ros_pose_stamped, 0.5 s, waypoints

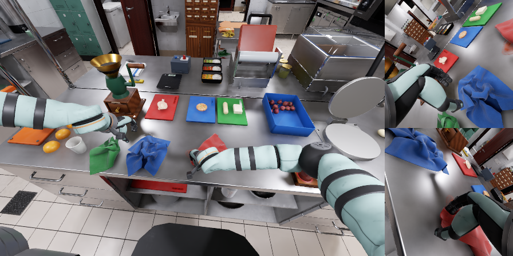R 424 31 880, 0 0 -100, 88 47 0, 45, tips 12 11 104, 17 68 105, 3 68 105. L 437 290 1042, 0 0 -100, -99 12 0, 44, tips 13 -11 104, 18 -68 106, 4 -67 106. Base. Head 6 46. Camera 88 10 1490, 67 7 -74, 10 -100 0
right_pose: {position: {x: 0.4239, y: 0.0312, z: 0.8795}, orientation: {x: 0.516, y: 0.857, z: -0.002, w: 0.000}}
right_gripper: {position: 0.0447}
right_thumb: {thumb_x: 0.0124, thumb_y: 0.0107, thumb_z: 0.1043}
right_index: {index_x: 0.0174, index_y: 0.0678, index_z: 0.1052}
right_middle: {middle_x: 0.0034, middle_y: 0.0681, middle_z: 0.1051}
left_pose: {position: {x: 0.4371, y: 0.2895, z: 1.0416}, orientation: {x: 0.662, y: -0.750, z: 0.001, w: 0.001}}
left_gripper: {position: 0.0444}
left_thumb: {thumb_x: 0.0126, thumb_y: -0.0106, thumb_z: 0.1043}
left_index: {index_x: 0.0176, index_y: -0.0678, index_z: 0.1057}
left_middle: {middle_x: 0.0035, middle_y: -0.0673, middle_z: 0.1056}
base: {forward: 0.0000, left: 0.0000, turn_left: 0.000}
head: {pan: 0.098, tilt: 0.799}

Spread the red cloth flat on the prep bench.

right_pose: {position: {x: 0.4273, y: 0.0159, z: 0.9425}, orientation: {x: 0.520, y: 0.854, z: -0.002, w: 0.001}}
right_gripper: {position: 0.0444}
right_thumb: {thumb_x: 0.0124, thumb_y: 0.0108, thumb_z: 0.1043}
right_index: {index_x: 0.0174, index_y: 0.0676, index_z: 0.1052}
right_middle: {middle_x: 0.0033, middle_y: 0.0683, middle_z: 0.1050}
left_pose: {position: {x: 0.4371, y: 0.2896, z: 1.0417}, orientation: {x: 0.662, y: -0.750, z: 0.001, w: 0.001}}
left_gripper: {position: 0.0445}
left_thumb: {thumb_x: 0.0123, thumb_y: -0.0107, thumb_z: 0.1043}
left_index: {index_x: 0.0175, index_y: -0.0677, index_z: 0.1057}
left_middle: {middle_x: 0.0033, middle_y: -0.0680, middle_z: 0.1058}
base: {forward: 0.0000, left: 0.0002, turn_left: 0.000}
head: {pan: 0.100, tilt: 0.799}
